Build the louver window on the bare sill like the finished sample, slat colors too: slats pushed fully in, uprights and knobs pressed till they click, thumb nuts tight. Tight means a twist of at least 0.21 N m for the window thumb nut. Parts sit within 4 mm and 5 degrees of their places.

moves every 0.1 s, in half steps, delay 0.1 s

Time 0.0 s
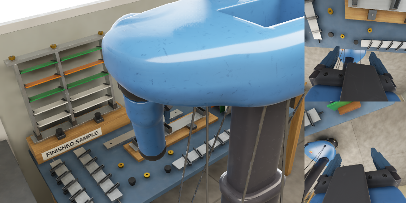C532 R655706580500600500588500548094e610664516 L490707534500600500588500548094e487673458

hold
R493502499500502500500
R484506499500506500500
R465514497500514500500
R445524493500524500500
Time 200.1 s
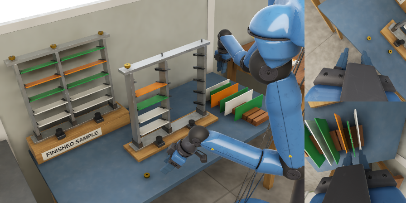C532 R591722682497600502442496581024e609668603 L496719481446581522531494595042e602684439

R507576501
R502554499
R498530501502500499500
R498512501
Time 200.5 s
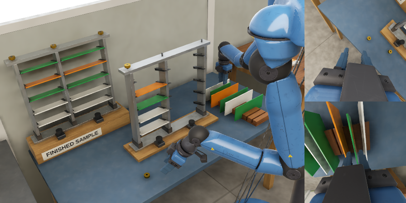C532 R593740682499600500442500582024e609666605 L496719481446581522531494595042e602684439

hold
R500500500
hold
hold
R500506500
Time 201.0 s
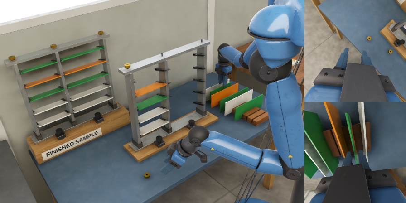C532 R593742683500600500442500581024e609666606 L496719481446581522531494595042e602684439

R502514499
R502522499
R502526499
R501522497
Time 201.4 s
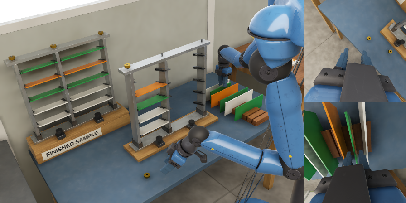C532 R593744682500600500442500581024e609665607 L496719481446581522531494595042e602684439

R499518498
R498510501
R500504500
hold
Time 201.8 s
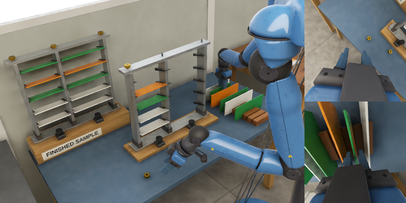C532 R593749682500600500442500581024e608664608 L496719481446581522531494595042e602684439

R500500500
R500498500500500500476
hold
R500500500
hold
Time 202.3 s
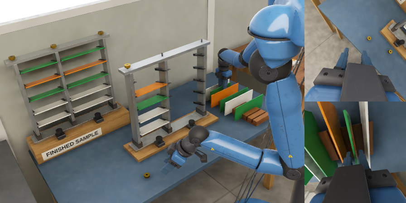C532 R593749682500600500442500581024e609664608 L496719481446581522531494595042e602684439

hold
hold
hold
hold
R500490500
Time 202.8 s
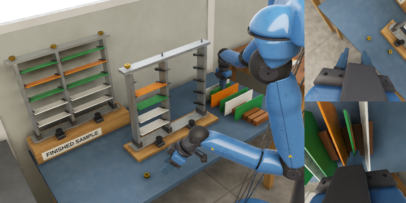C532 R593749682500600500442500582004e608664608 L496719481446581522531494595042e602684439

R500476500
R500454500
R498430501
R489408501504500503500
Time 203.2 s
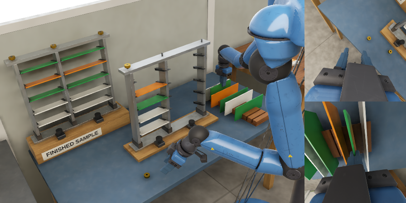C532 R594744682500600500442500582004e609666606 L496719481446581522531495595042e602684439

R478392500504502505500
R464390500508502507500
R453390503512502510500
R445394502514502511500
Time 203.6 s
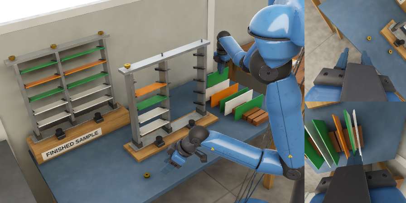C532 R587718683495600506443492582004e608669602 L496719481446581522531495595042e602684439

R439394503517502512500
R437396500520502513500
R437396498522502514500
R436396491523504515500
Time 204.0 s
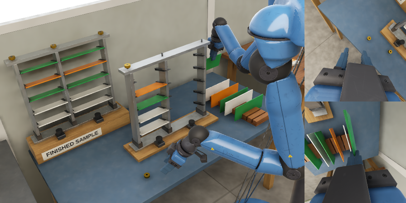C532 R574695683487597521446475581004e604669601 L496719481446581522531495595042e602684439

R436398487523504515500
R437400480525504515500
R437402471525504515500
R435408458524502513500
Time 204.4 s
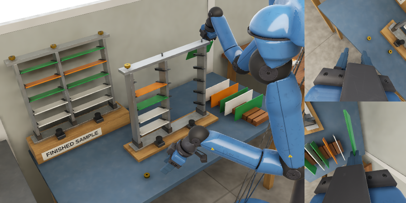C532 R562675680478590537452457576004e599669599 L496719481446581522531495595042e602684439

R435414449524502513500
R437422440525502515500
R439428430522502514500
R439436421522500514500
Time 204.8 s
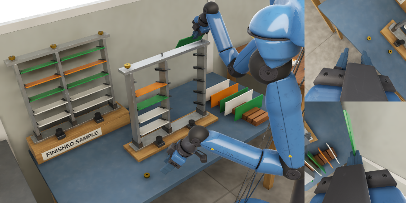C532 R545654667470577556459437566004e592670594 L496719481446581522531495595042e602684439

R443444415522500514500
R446450408522500514500
R451454404520498513500
R455462399518498514500
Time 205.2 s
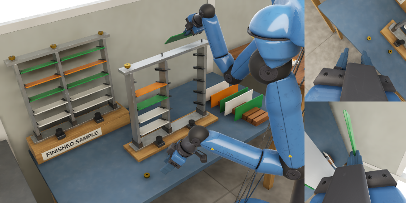C532 R533641648463563568467423554004e585673583 L496719481446581522531495595042e602684439

R458468396518498514500
R462472391518496514500
R468478389516496514500
R470484390513496514500
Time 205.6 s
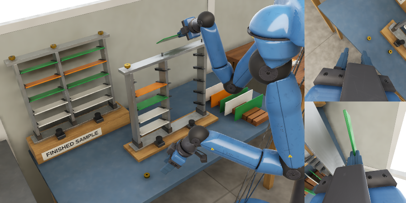C532 R525635627456551574473414544004e581677567 L496719481446581522531495595042e602684439

R471488387513496514500
R475496385513494514500
R477504384512494512500
R476514387512492510500
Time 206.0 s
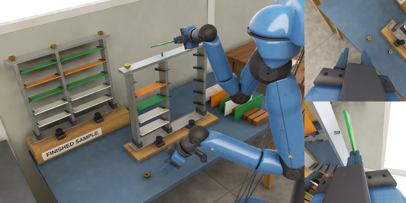C532 R518633601449538577482408533004e585681551 L496719481446581522531495595042e602684439

R475524390511492508500
R472536393510492506500
R470550399507490505500
R472564411504490505500
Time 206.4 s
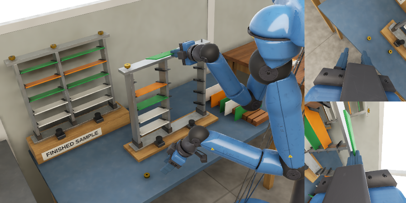C532 R513637576443528577486404524004e594684541 L496719481446581522531495595042e602684439

R471572427503492501500
R474568455
R476556483499496498500
R476538510
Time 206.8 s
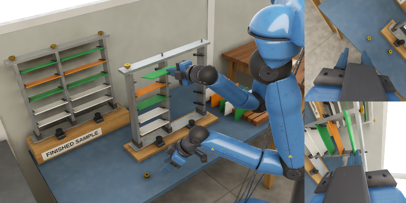C532 R507652560438524575487403521004e602686540 L496719481446581522531494595042e602684439

R474522524
R483510520
R494502510
hold
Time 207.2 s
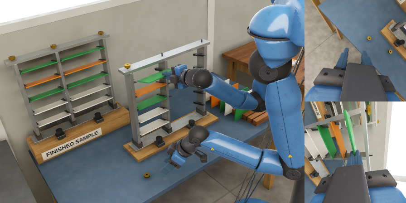C532 R502658564438525574486403521004e602686541 L496719481446581522531495595042e602684439

R500498500
hold
hold
R498500501
R495502504
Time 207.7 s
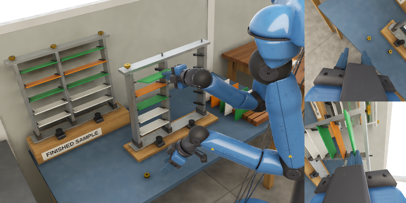C532 R502658564438525574486403521004e602686541 L496719481446581522531494595042e602684439

R493504508
R492504511
R493504512
R494504510
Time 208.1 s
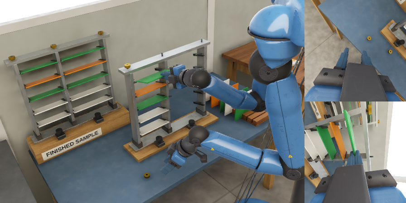C532 R500659565438525574486403521004e602686541 L496719481446581522531494595042e602684439

R496504511
R497504513
R495504513
R491506513500502500500
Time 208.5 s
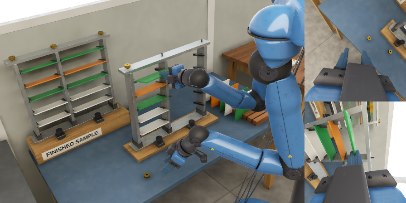C532 R499660568438525574486403521004e602686542 L496719481446581522531494595042e602684439

R484508517502506499500
R477508522502508499500
R475508526501508497500
R475508526501506497500
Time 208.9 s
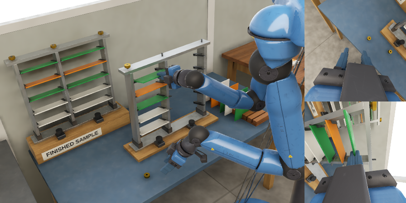C532 R495662572441525576486403521004e599686542 L496719481446581522531494595042e602684439

R479510526502504499500
R483508524
R486506520500502500500
R488504517
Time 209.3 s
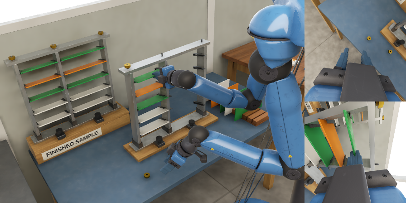C532 R491664577444525579485403521004e594684543 L496719481446581522531494595042e602684439

R491502513
R493502508
R495500504
R498500505
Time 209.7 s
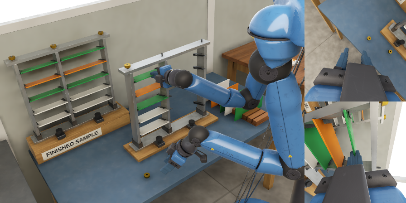C532 R488665581444526579485403521004e593684544 L496719481446581522531494595042e602684439

hold
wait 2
R499500503500500500500
hold
hold
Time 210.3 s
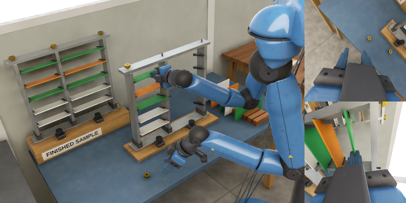C532 R488665581444526579485403521004e592684544 L496719481446581522531494595042e602684439

hold
R499502503500500500516
hold
hold
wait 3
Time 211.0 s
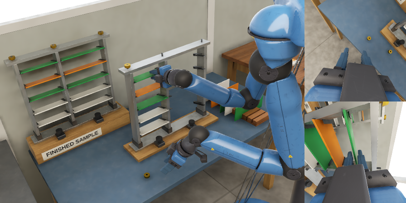C532 R488665581444526579485403521018e592684544 L496719481446581522531494595042e602684439

R503498496 L499502503
R508496489 L494508510
R515492481 L486516520500504500500
R521490470501500502500 L476530536498508501500
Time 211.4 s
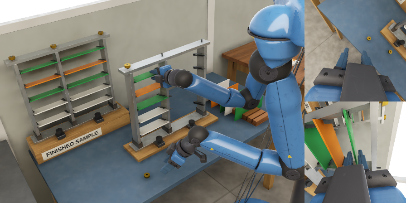C532 R488665581444526579485403521020e593684543 L496720482446581522531494595042e601684439

R529496468498500501500 L466544553497510499508
R539512479488500499500 L457556566497512499500
R547534497478500500500 L450562576498514501500
R557556512469500500500 L450564580498516501500
